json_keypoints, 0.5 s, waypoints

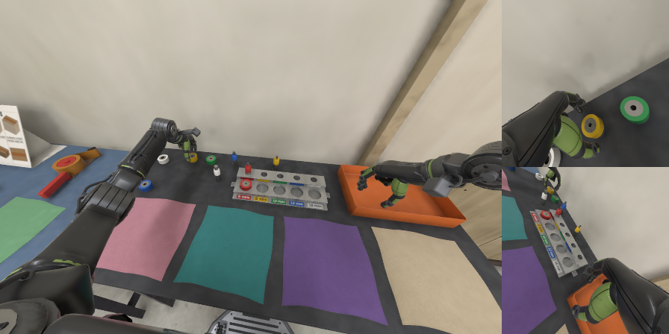R 441 -286 1018, 0 0 -100, 84 55 0, 52, tips 15 13 125, 24 80 126, 6 81 126, -10 40 66, -21 39 59. L 674 385 896, -1 -1 -100, -99 -14 1, 66, tips 15 -6 124, 24 -87 125, 6 -88 125, -10 -40 66, -21 -39 60. Base. Head 9 43. Camera 105 12 1397, 72 11 -69, 15 -99 0
{"right": {"points": [439.9, -285.2, 1138.1, 410.4, -305.4, 1018.1, 470.7, -266.1, 1018.2], "thumb": [15.4, 13.4, 124.7], "index": [23.7, 80.1, 125.7], "middle": [5.8, 80.7, 125.8], "ring": [-9.7, 40.4, 66.0], "little": [-21.1, 38.9, 59.4]}, "left": {"points": [675.3, 386.6, 1016.4, 631.2, 379.4, 896.9, 716.7, 391.4, 895.8], "thumb": [14.8, -6.1, 124.2], "index": [23.9, -87.3, 125.2], "middle": [5.9, -87.6, 124.8], "ring": [-9.6, -39.8, 66.3], "little": [-21.4, -38.8, 59.8]}, "base": [0.0, 0.0, 0.000], "head": [0.150, 0.758]}

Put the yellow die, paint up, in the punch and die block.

{"right": {"points": [440.0, -285.2, 1138.1, 410.5, -305.4, 1018.1, 470.7, -266.1, 1018.2], "thumb": [15.3, 12.7, 124.7], "index": [23.7, 80.4, 125.7], "middle": [5.8, 80.5, 125.8], "ring": [-9.7, 40.6, 65.5], "little": [-21.6, 38.9, 59.3]}, "left": {"points": [675.1, 386.3, 1001.1, 631.0, 379.1, 881.7, 716.5, 391.0, 880.6], "index": [23.9, -87.5, 125.2], "middle": [5.8, -87.8, 124.8], "ring": [-9.7, -39.8, 66.4], "little": [-21.2, -38.8, 59.8]}, "base": [-0.1, 0.1, 0.000]}
